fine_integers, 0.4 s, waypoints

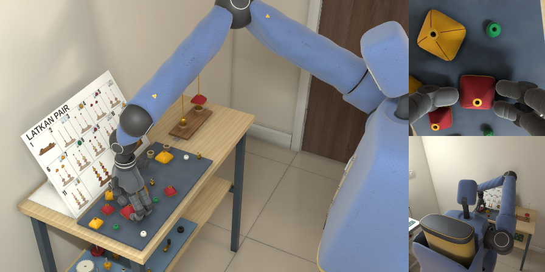R 725 231 781, 0 1 -100, -95 32 0, 47, tips 0 -36 159, 15 34 160, -15 34 160. Base. Camera -3 1176 1945, 36 -71 -60, -89 -46 1
72472,23119,78124,-18278,25528,77,4688,0,-3553,15862,1517,3397,15982,-1517,3374,16007,0,0,0

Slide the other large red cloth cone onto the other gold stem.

72477,23188,77800,-18265,25502,77,4530,0,-3364,15867,1517,3162,15987,-1517,3139,16012,-2,-3,-4
